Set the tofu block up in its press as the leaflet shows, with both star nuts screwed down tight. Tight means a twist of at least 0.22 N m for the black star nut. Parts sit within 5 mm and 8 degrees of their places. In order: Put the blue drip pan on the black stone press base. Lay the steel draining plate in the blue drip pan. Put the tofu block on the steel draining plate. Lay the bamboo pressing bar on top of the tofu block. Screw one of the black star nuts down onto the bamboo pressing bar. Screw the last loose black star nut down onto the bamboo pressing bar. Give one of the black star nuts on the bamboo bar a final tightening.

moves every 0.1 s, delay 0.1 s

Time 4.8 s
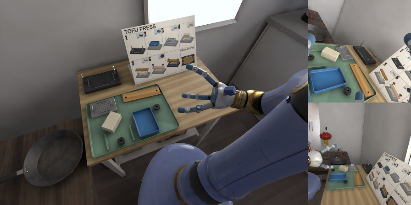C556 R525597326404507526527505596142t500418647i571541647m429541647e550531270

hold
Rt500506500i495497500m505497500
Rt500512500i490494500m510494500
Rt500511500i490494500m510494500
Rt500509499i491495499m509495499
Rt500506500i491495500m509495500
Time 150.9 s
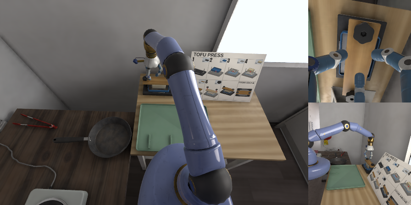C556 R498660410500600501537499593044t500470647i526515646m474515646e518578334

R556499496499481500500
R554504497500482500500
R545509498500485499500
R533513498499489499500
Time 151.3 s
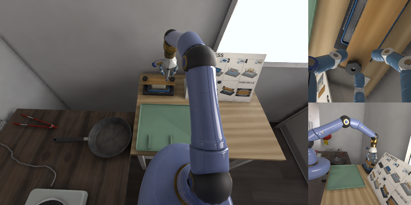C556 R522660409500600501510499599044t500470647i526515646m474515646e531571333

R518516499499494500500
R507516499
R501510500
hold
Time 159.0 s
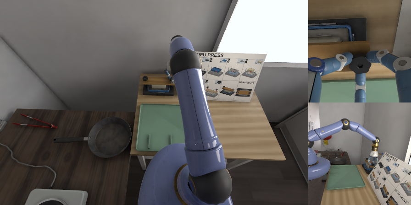C556 R528668409500600500580500440027t500480646i520509646m482512645e523575333

R501498499500520500500
R500498499500519500500
R500498499500514500500i472492485m520480485
R500499499500510500500
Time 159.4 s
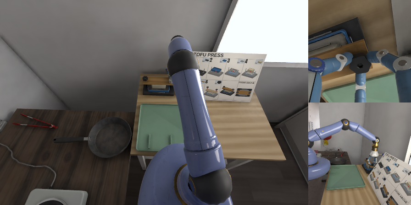C556 R528668409500600500559500419026t500480646i520509646m482512645e521576333

R500499499500500500500
hold
hold
hold
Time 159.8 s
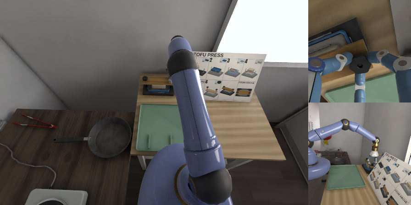C556 R528668409500600500559500419026t500480646i519510646m482511645e521576333

hold
R500499499500501500500t501520490i471492485m520480485
R500499499500504500500
R500499499500507500500
R500499499500508500500
R500499499500508500500
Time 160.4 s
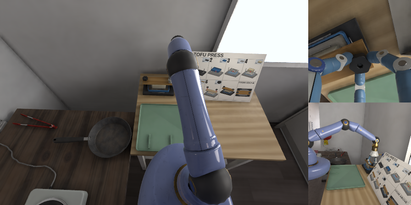C556 R528668409500600500553500415026t500480646i519510646m482511645e520576333

R500499500500506500500
R500499500499504500500
R500499499500504500500
R500499499500504500500
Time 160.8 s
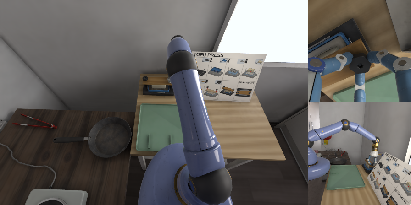C556 R528668409500600500548500412026t500480646i519510646m481511645e520576334

R500499499500503500500
R500499500500503500500t501520490i471493484m519479485
R500499499500504500500
R500499499500504500500
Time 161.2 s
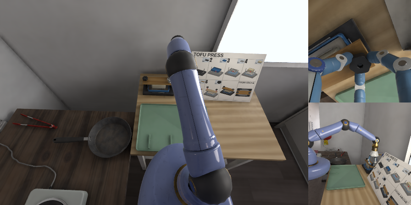C556 R528668409500600500544500410026t500480646i519510646m481511645e520576334

R500499499500504500500
R500499500500500500500
hold
hold
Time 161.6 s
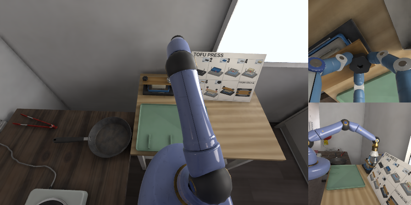C556 R528668409500600500544500410026t500480646i519511646m481510645e519576334

hold
Rt501520490i472490485m521482485
Rt501517492i477490488m519486488
Rt500507497i489496496m508493496
Rt500499500i500501500m500499500
Rt500499500i500501500m499500500
R500500499t500499500i501501500m498500500
Rt500498500i501501500m498500500
Rt500495500i503502500m496502500
Rt500488499i509506499m491506500
Rt500487500i511506500m489508501
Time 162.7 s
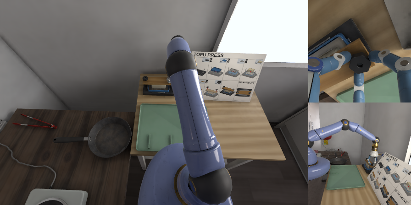C556 R528668409500600500543500410034t500475647i522513647m478511646e519576334

Rm492506501
hold
hold
R500499500
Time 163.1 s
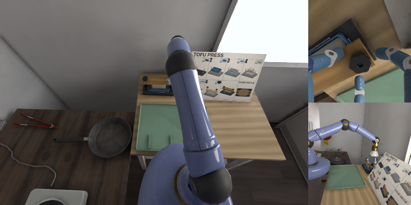C556 R528668409500600500543500410059t500463646i532519647m468518647e519576334

R500491500
R500481500
R500474497502500500500
R500470493505500500500
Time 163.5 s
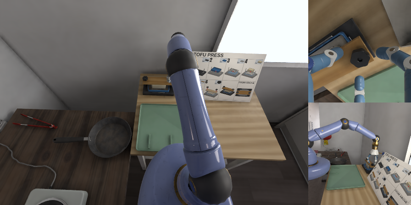C556 R528662409500600501543500410059t500462647i533519647m467518647e519574333

R501466485509500501500
R502465478514500501500
R502465474516500501500
R501468473516500501500
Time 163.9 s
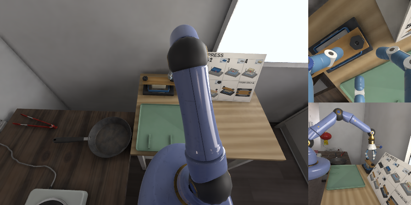C556 R528648402499598518543517411059t500462647i533519647m467519647e519557320

R501476479513500500500
R501483485509500500500
R501491492504500500500
hold
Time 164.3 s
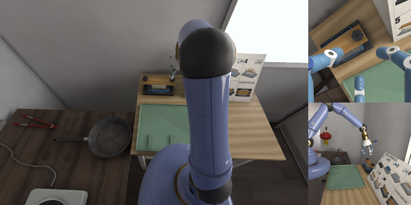C556 R528638394498593536543533416059t500462647i533519647m467519647e521542302

hold
hold
R500500500
hold
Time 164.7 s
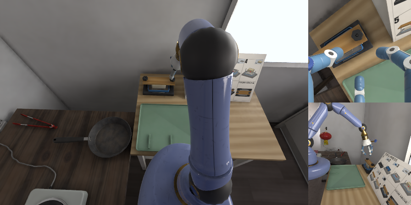C556 R529638394498593535543533416059t500462647i533519647m467519647e521541300

hold
hold
hold
hold
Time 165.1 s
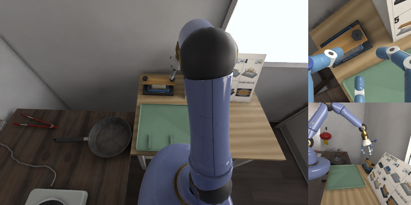C556 R529638394498594535543533416059t500462647i533519647m467519647e521541300

hold
hold
hold
hold
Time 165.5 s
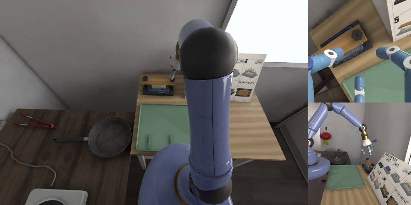C556 R529638394498594535543533416059t500462647i533519647m467519647e521541300

done
